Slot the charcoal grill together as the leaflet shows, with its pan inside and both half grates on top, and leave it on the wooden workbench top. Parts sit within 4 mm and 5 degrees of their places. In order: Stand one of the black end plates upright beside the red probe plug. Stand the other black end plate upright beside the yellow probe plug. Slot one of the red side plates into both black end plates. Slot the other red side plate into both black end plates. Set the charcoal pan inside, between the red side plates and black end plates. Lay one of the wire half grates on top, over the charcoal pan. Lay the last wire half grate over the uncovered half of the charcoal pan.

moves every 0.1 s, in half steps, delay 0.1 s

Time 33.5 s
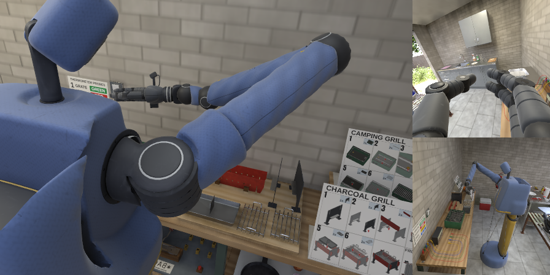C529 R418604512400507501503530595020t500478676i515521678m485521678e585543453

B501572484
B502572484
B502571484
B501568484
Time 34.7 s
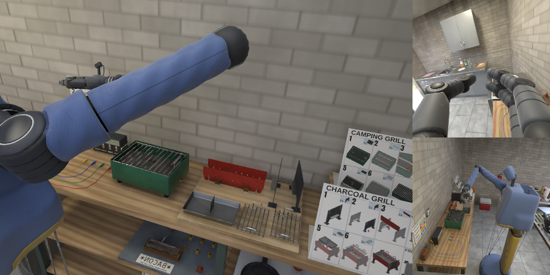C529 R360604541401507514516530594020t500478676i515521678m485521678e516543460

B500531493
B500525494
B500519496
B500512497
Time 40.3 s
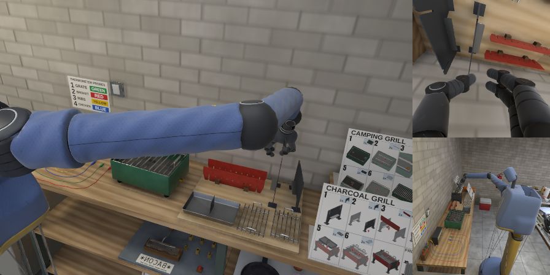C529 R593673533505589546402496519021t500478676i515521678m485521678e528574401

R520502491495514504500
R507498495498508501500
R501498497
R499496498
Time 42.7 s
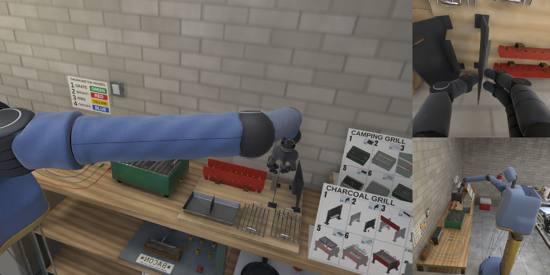C529 R597694529508591542405495530007t500484676i515514678m485514678e528583406

Rt500505500i500495500m500495500
Rt500501500i500499500m500499500
Rt500508496i500494497m500494497
Rt500516491i500488494m500488494
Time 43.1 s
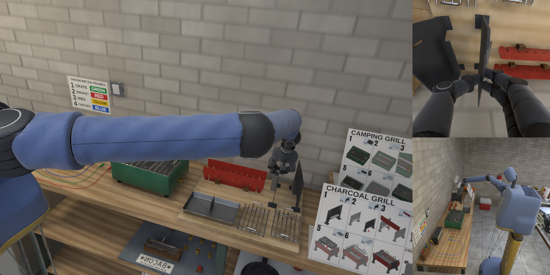C529 R597695529508591542405495530001t500487677i515510678m485510678e528583406

Rt500522488i500484492m500484492
hold
Ri500484493m500484493
hold
R496492500
R496490500
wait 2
R497474497
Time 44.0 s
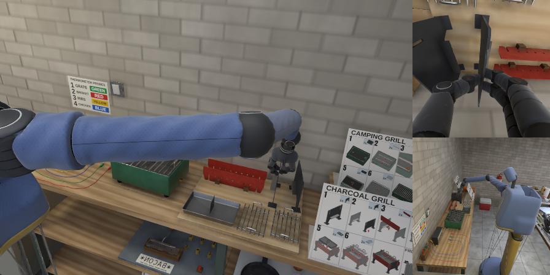C529 R597695529508591542405495530000t500489676i515509677m485509677e528583406

R494454496
R486428498
R473404499
R451390504
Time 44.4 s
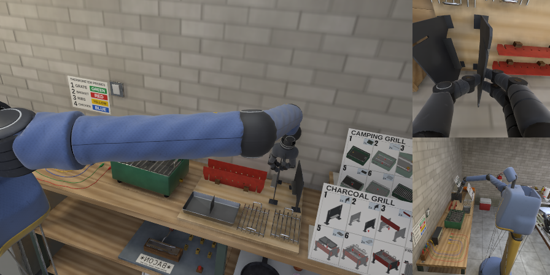C529 R596688529508590542405495530000t500489676i515509678m485509677e528580403

R430390514498500501500e497462497
R407406526e496464500
R391424535e496472506
R383444537e498484510
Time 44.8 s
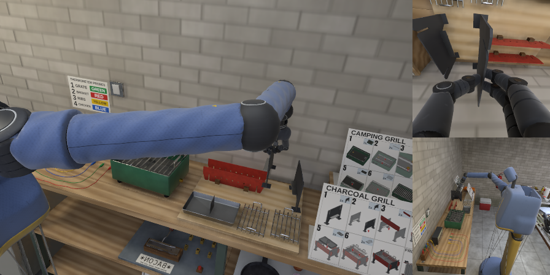C529 R582666532509591542405495531000t500489676i515509678m485509678e528572398

R377456539e498486514
R374462536e497486519
R372462532e496482521
R371462529e496482521
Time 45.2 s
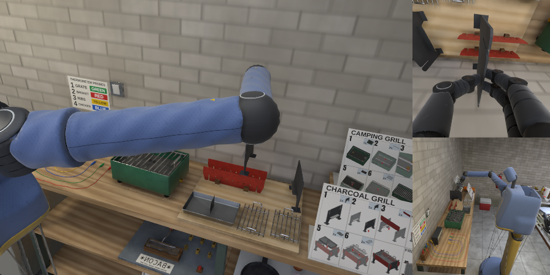C529 R556657541509591541405495531000t500489676i515509678m485509678e527568399

R369462525e496484526
R370462523e495482528
R370464523e494482536
R370468523e493482543
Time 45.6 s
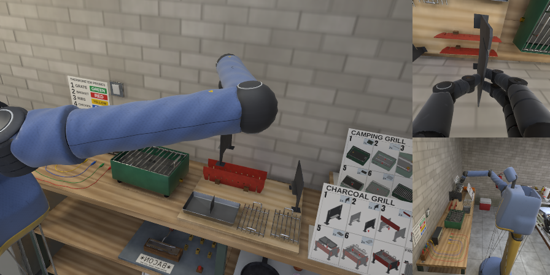C529 R528650547509591541405495531000t500489676i515509678m485509678e526563404

R367472522e491478548
R368476523e489476553
R368480523e485478561
R368482523500498500500e482476567
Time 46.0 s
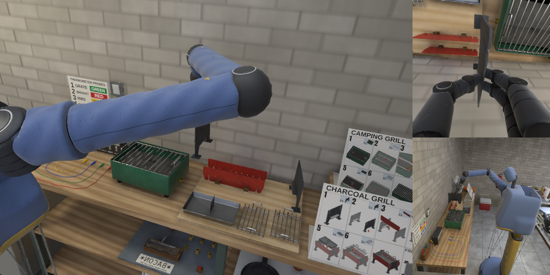C529 R500646553509591541405495531000t500489676i515509678m485509678e524558415

R369482525e479474571
R368484523e475476577
R368486523e469476584
R368488523e464476586
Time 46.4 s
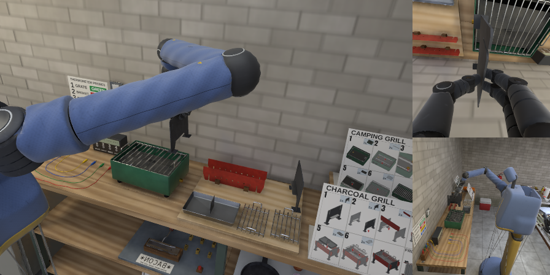C529 R472644558509591542405495530000t500489676i515509678m485509678e518551431

R367490526e459478590
R368494523e452478594
R368496523e447478593
R368500523e441482594
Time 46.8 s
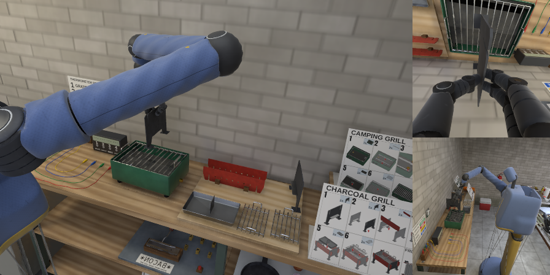C529 R443643564509591541405495530000t500489676i515509678m485509678e508545453

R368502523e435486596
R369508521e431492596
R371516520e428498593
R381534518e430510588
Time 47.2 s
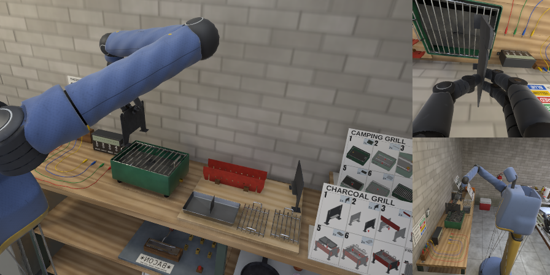C529 R415645570508591541405495530000t500489676i515509678m485509678e492540476

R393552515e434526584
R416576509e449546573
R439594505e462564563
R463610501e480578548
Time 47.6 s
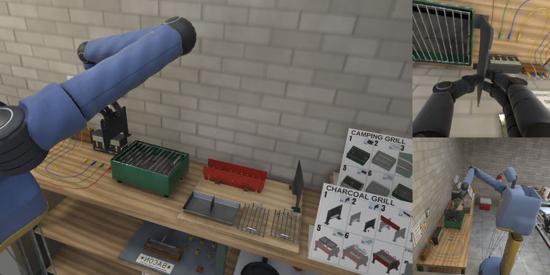C529 R392658574509591541405495530000t500489676i515509678m485509678e476545495

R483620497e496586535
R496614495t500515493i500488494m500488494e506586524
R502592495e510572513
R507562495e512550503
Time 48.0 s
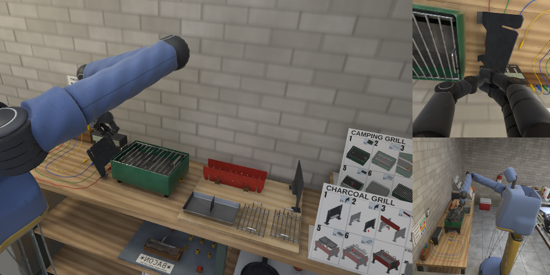C529 R387682574508591541405495530000t500496673i515505676m485504676e472561505

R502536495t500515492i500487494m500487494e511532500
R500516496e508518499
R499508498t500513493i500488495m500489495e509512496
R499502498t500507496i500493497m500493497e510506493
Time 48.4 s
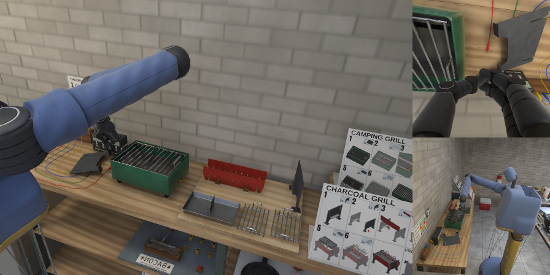C529 R388692574508591542405495530000t500496673i515505676m485505676e472568506

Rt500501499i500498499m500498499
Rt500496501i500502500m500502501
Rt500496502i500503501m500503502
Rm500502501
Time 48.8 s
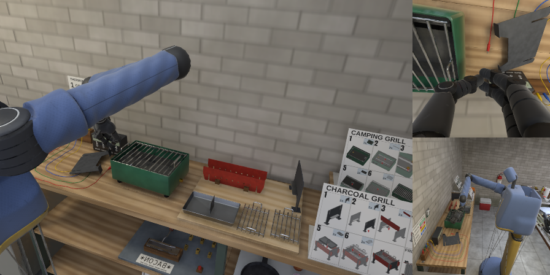C529 R388693574508591542405495530000t500494674i515506677m485505676e473568506

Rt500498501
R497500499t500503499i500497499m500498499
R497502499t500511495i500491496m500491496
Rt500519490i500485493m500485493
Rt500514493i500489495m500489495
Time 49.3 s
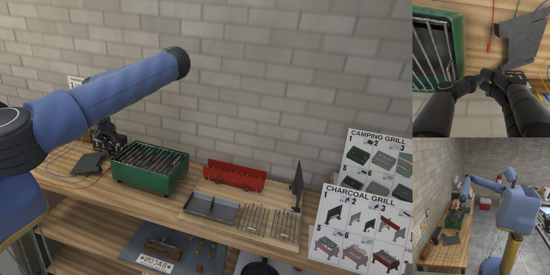C529 R388693574508591541405495530000t500493675i515506677m485506677e473568506

Rt500507496i500494497m500494497
Rt500501500i500499500m500499500
Rt500496501i500503501m500503501 B500500503
B500500514
B500500531
